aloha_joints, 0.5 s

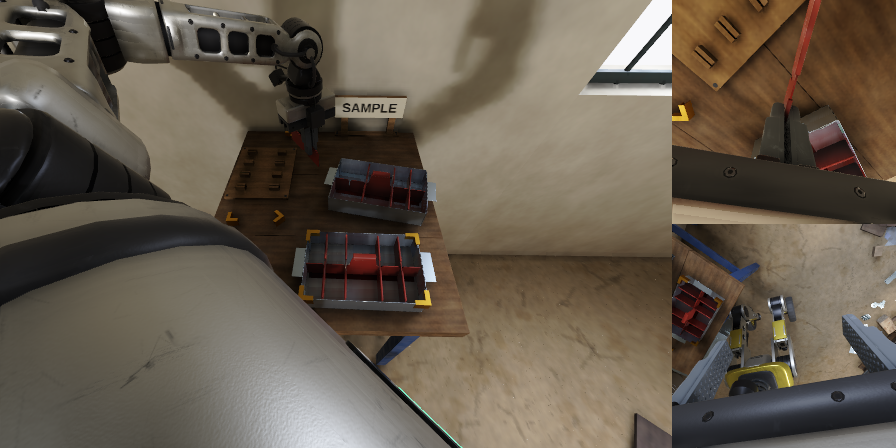R joints 155 42 -115 95 -42 108 -129, 338 -208 458, 0 0 -100, 0 -100 0, 110. L joints 105 74 -118 97 -88 77 -83, 417 423 99, 0 0 -100, 97 -24 0, 3. Torso joints 380. Base. Head 42 54. Camera 94 49 464, 44 40 -81, 67 -74 0
[1.841, 1.298, -2.051, 1.685, -1.527, 1.341, -1.443, 0.02, 2.704, 0.729, -1.999, 1.656, -0.734, 1.890, -2.259, 1.00, 0.380, 0.000, 0.000, 0.000, 0.738, 0.938]

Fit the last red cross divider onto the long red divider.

[1.776, 1.145, -1.987, 1.863, -1.556, 1.324, -1.816, 0.00, 2.704, 0.729, -1.999, 1.657, -0.734, 1.888, -2.258, 1.00, 0.381, 0.000, 0.000, 0.000, 0.738, 0.937]
